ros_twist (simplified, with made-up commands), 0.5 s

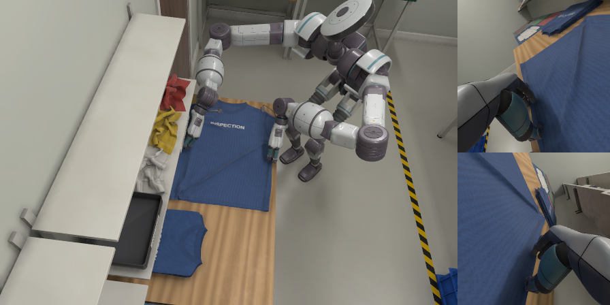R 930 -203 810, 40 -33 -85, 69 72 5, 57, tips 21 19 153, 30 97 155, 6 97 155. L 628 116 805, 1 1 -100, -72 -69 -1, 58, tips 21 -19 153, 30 -97 155, 5 -97 155. Base. Camera 1510 696 2194, -41 -41 -81, -77 64 7

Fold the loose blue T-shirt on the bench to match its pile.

right_twist: {linear: {x: 0.000, y: 0.000, z: -0.013}, angular: {x: 0.00, y: 0.00, z: 0.00}}
right_gripper: {position: 0.057}
right_thumb: {thumb_x: 0.000, thumb_y: 0.000, thumb_z: 0.000}
right_index: {index_x: 0.000, index_y: 0.000, index_z: 0.000}
right_middle: {middle_x: 0.000, middle_y: 0.000, middle_z: 0.000}
left_twist: {linear: {x: 0.001, y: 0.002, z: -0.013}, angular: {x: 0.00, y: 0.00, z: 0.00}}
left_gripper: {position: 0.057}
left_thumb: {thumb_x: 0.000, thumb_y: 0.000, thumb_z: 0.000}
left_index: {index_x: 0.000, index_y: 0.000, index_z: 0.000}
left_middle: {middle_x: 0.000, middle_y: 0.000, middle_z: 0.000}
cmd_vel: {linear: {x: 0.000, y: 0.000}, angular: {z: 0.000}}
